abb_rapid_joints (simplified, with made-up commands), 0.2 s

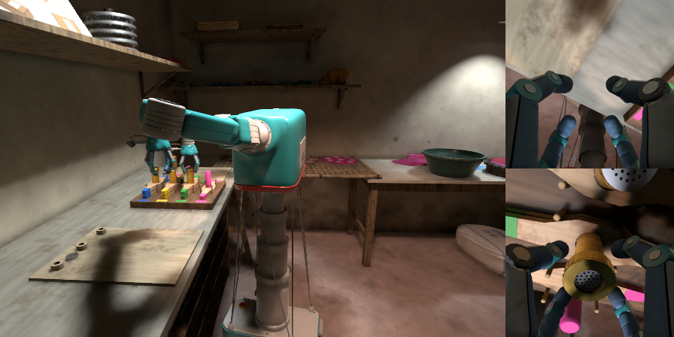R joints 83 29 -70 95 -94 92 11, 426 -39 142, 1 0 -100, -33 -95 0, 56, tips 0 -35 123, 35 0 123, 0 35 123, -35 0 123. L joints 79 89 -62 128 -73 91 55, 342 330 239, -1 0 -100, 100 -4 -1, 45, tips 0 29 124, 30 0 123, 0 -29 123, -30 0 123. Torso joints 473. Base. Camera -246 1202 499, 26 -93 -25, -96 -27 -1
T_ROB_R: MoveAbsJ [83.2,28.8,-69.7,95.0,-94.1,92.2,10.7], v10, fine, tool0;
T_ROB_R: g_MoveTo 55.9;
T_ROB_R: Set_thumb [0.0,-34.7,123.0];
T_ROB_R: Set_index [35.0,0.0,123.1];
T_ROB_R: Set_middle [0.0,34.6,123.3];
T_ROB_R: Set_ring [-34.9,0.0,122.9];
T_ROB_L: MoveAbsJ [78.6,89.4,-61.8,127.8,-72.6,91.3,55.1], v10, fine, tool0;
T_ROB_L: g_MoveTo 45.1;
T_ROB_L: Set_thumb [0.0,29.5,123.5];
T_ROB_L: Set_index [30.1,0.0,123.3];
T_ROB_L: Set_middle [0.0,-29.0,122.8];
T_ROB_L: Set_ring [-30.0,0.0,123.1];
Set_torso [473.1];
Set_base [0.0,0.0,0.0];

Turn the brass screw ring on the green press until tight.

T_ROB_R: MoveAbsJ [83.6,29.2,-70.2,95.2,-93.5,91.5,-14.8], v10, fine, tool0;
T_ROB_R: g_MoveTo 56.3;
T_ROB_R: Set_thumb [0.0,-34.3,123.1];
T_ROB_R: Set_index [34.4,0.0,123.2];
T_ROB_R: Set_middle [0.0,34.5,123.4];
T_ROB_R: Set_ring [-35.1,0.0,122.9];
T_ROB_L: g_MoveTo 45.0;
T_ROB_L: Set_index [30.2,0.0,123.3];
T_ROB_L: Set_middle [0.0,-28.6,122.7];
T_ROB_L: Set_ring [-30.1,0.0,123.1];
